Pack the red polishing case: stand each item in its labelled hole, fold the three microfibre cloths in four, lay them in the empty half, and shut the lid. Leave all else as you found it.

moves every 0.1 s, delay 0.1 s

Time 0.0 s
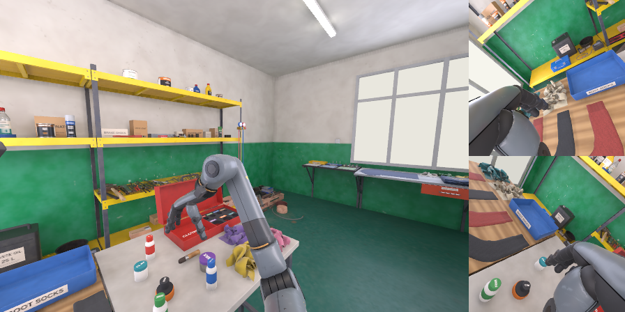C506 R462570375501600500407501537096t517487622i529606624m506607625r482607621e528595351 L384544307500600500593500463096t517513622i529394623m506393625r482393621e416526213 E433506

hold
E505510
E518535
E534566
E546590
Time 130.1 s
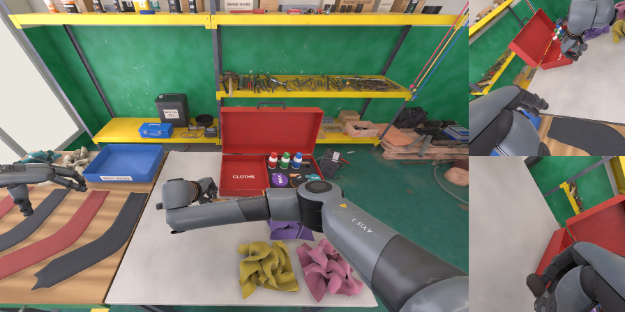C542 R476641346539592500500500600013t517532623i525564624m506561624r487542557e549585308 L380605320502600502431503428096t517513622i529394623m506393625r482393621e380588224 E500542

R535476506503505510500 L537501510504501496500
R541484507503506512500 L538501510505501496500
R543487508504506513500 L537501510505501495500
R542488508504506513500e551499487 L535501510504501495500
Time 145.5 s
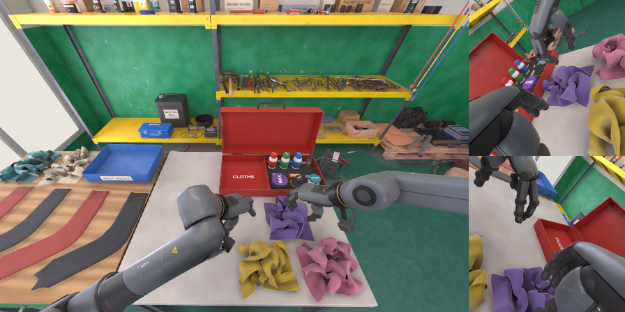C542 R552630326500600500428500569040t517519624i526575624m506575624r487540567e623535259 L502630317500600500431500428096t517512622i529395624m506393625r487460568e416621257 E500542

B499500500
B491500500
B477500500
B463500500
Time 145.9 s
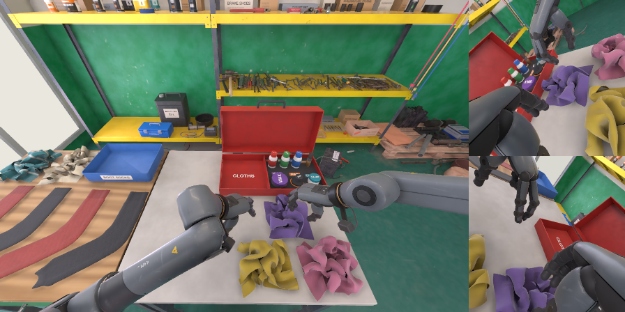C543 R552630325500600499428501569040t517519624i526575624m506575624r487540567e623534257 L502630316500600499431500428096t517513622i529395624m506393625r487460567e416620255 E500542

B452500499
B446500499
B448500499
B455500500
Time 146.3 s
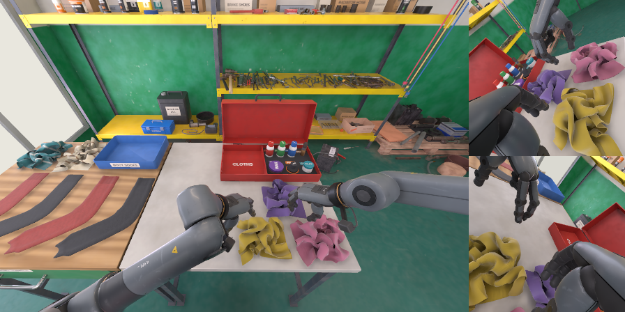C542 R552630326500600500428500569040t517519624i526575624m506575624r487540567e623535260 L502629318500600501431501428096t517513621i529395624m506393625r487460567e416621258 E500542

B466500500
B481500500
hold
hold
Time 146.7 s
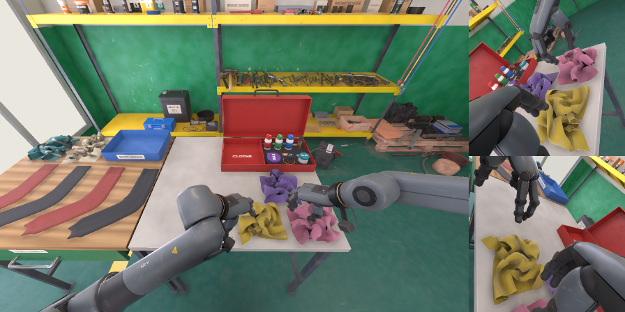C542 R552630326500600500428500569040t517519624i526575624m506575624r487540567e623535260 L502629317500600501431501428096t517513621i529395624m506393625r487460567e416621257 E500542

hold
hold
hold
hold
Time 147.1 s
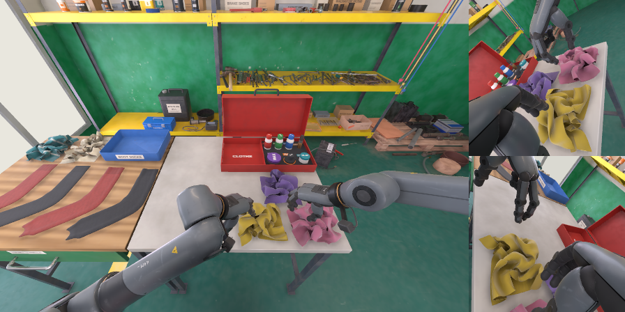C542 R552630326500600500428500569040t517519624i526575624m506575624r487540567e623535260 L502629317500600500431500428096t517513621i529395624m506393625r487460567e416621257 E500542

hold
hold
hold
hold
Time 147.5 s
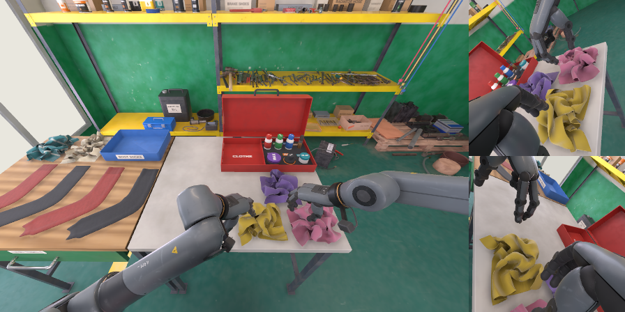C542 R552630326500600500428500569040t517519624i526575624m506575624r487540567e623535259 L502630317500600500431500428096t517513621i529395624m506393625r487460567e416620257 E500542

hold
hold
hold
hold
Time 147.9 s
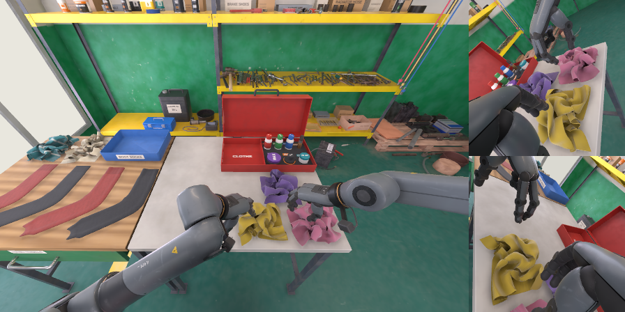C542 R552630326500600500428500569040t517519624i526575624m506575624r487540567e623535259 L502630317500600500431500428096t517513621i529395624m506393625r487460567e416621257 E500542

hold
hold
hold
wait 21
Re502506497
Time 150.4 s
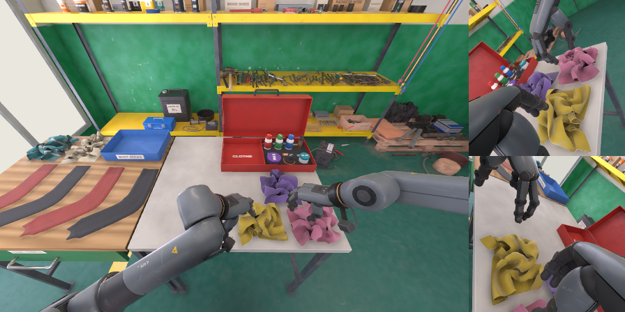C542 R552630326500600500428500569040t517519624i526575624m506575624r487540567e623535259 L502630317500600500431500428096t517513621i529395624m506393625r487460567e416621257 E500542

hold
Re503508496
hold
Re503508496
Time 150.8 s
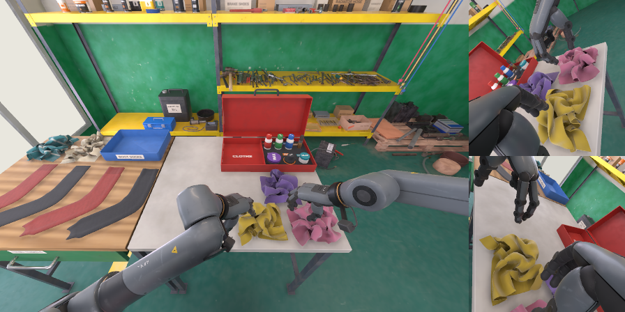C542 R552630326500600500428500569040t517519624i526575624m506575624r487540567e625538258 L502629317500600500431500428096t517513621i529395624m506393625r487460567e416621257 E500542

hold
Re502506497
R500499501e503508495
Re503508495
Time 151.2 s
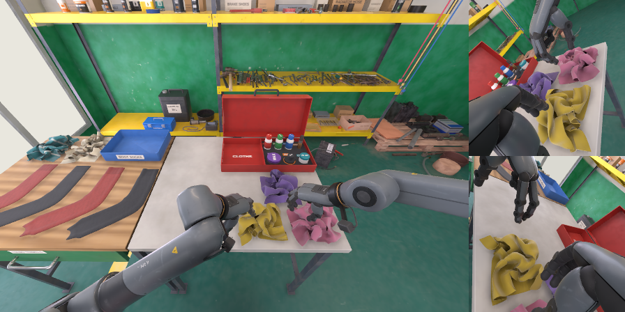C542 R552630326500600500428500569040t517519624i526575624m506575624r487540567e626541256 L502630317500600500431500428096t517513621i529395624m506393625r487460567e416621257 E500542

hold
R500500500e502507497
Re503510495
Re502510496
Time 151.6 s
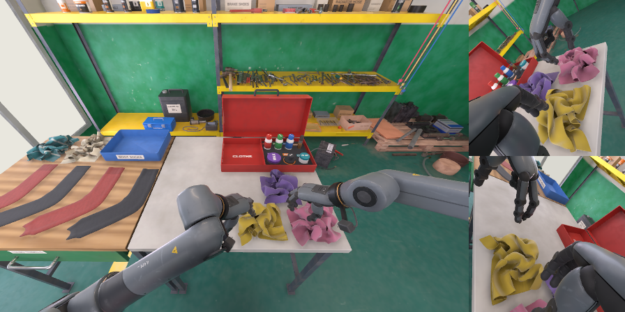C542 R552630326500600500428500569040t517519624i526575624m506575624r487540567e627545254 L502630317500600500431500428096t517513621i529395624m506393625r487460567e416621257 E500542

Re502510496
Re501511497
R499500499t500505500i500495500m500495500 L500500500t500487502i499505501m500506500
R499501498i499490500m500490500 L500501500500499500500t500482502i499511501m500511500
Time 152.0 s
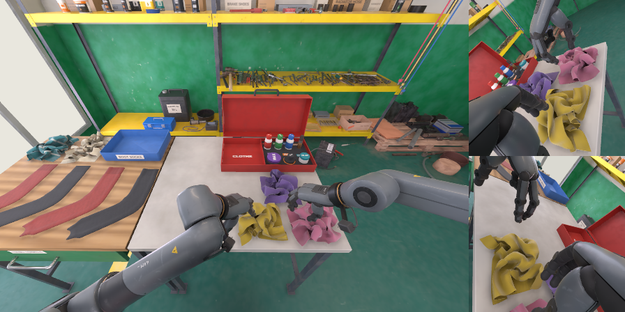C542 R552630326500600500428500569038t517520624i526574625m506574624r487540567e627548253 L502630317500600500431500428096t517510622i529397625m506394625r487460567e416621257 E500542

R499502497500501500500t500505500i500496500m500495500 L501502500500498500500t500483501i499510500m500512500
R498504494500502500500t500504500i500495500m500495500 L502503500500497500500t500486500i499507499m500512500
R496506491t500504500e502509494 L502504500500497500500t500486500i499507499m500512500
R495507490500502500500t500504500e503524489 L502505499500496500500t500485500i499510500m500512500
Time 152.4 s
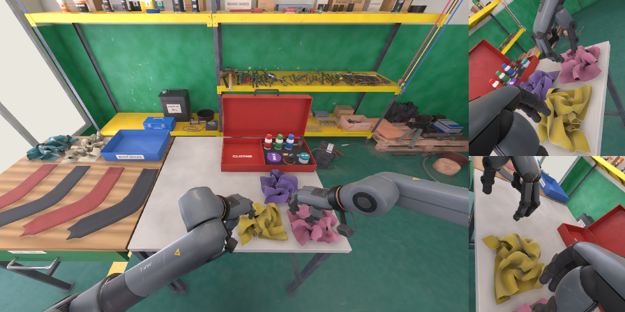C542 R551632323500600500429500571024t517525624i525567625m506566625r487540567e628549252 L503631317500600500433500425062t517489623i528410625m506410625r487460567e417621256 E500542

R491508488499501500500e503544483 L503506499500495500500t500486500i499511500m500512500e502502498
R492507489500501500500t501507498i500496499m500496499r500500498e499570472 L503506500500495500500t500490500i499511500m500512500e504502496
R502506492500504499500t500501500i500499500m500499500r500500501e493570464 L503505500500495500500t500492500i499511500m500512500
R506506492500505499500r500500501e491545471 L503505499500496500500t500494500i499512500m500512500
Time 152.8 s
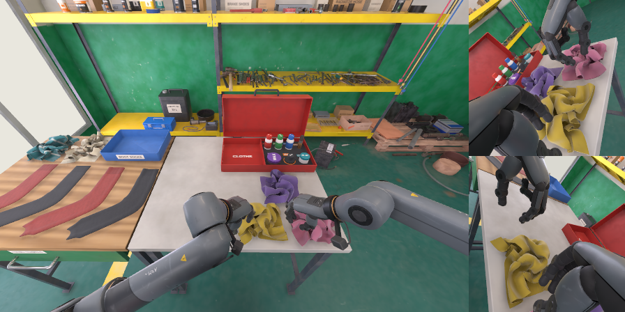C542 R549635319500600500433500574017t517530623i525564624m506564624r487540566e627574240 L504634317500600500440500420030t517474624i526426625m506428625r487460567e419622255 E500542

R500507490500504499500r500500501e492527480 L502506499500496500500t500499500i499512500m500507500
R496507490500503499500i500501500m500501500e491524483 L502506500500495500500t500498500i499506500m500506500
R496507491500502500500e490523483 L502506500500495500500i500502499m500502499
R497508491500502500500e490520484 L503505500500495500500t501489497i500505498m500506498r500500498
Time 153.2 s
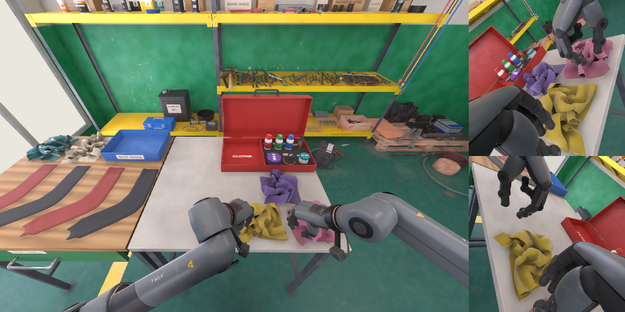C542 R549638314500600500436500577020t517529624i525565624m506565624r487540567e623586231 L505636317500600500446500416020t517471623i525435624m506435624r487460567e421623253 E500542

R497508491500503500500e491516486 L503505500501495500500t500501500i500501500m500501500r500500499
R497508491500503500500e492513487 L503506500501496500500t500495498i500504499m500503499r500500499
R497509492e492512487 L502506500500496500500t500504501i500499501m500499501r500500501
R497510493500501500500e491511488 L502506500500495500500t500498500i500501500m500501500
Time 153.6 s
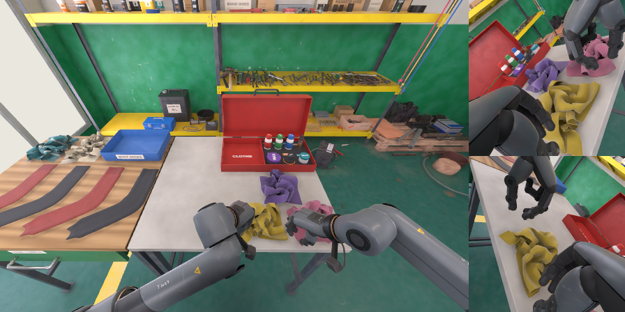C542 R547641311500600500439500579020t517529624i525565624m506565624r487540567e619592225 L506638317500600500451501413013t517467622i525438624m506437624r487460566e423624252 E500542

R498510494500502500500e491510489 L503508500500495500500t501493498i500502499m500503499r500499498
R499511496e491510490 L503509500500496500500t500502501i500499500m500499500r500500501
R499512497e491511492 L502511499500496500500m500498501r500500501
R499513497e491510492 L502513499500496500500
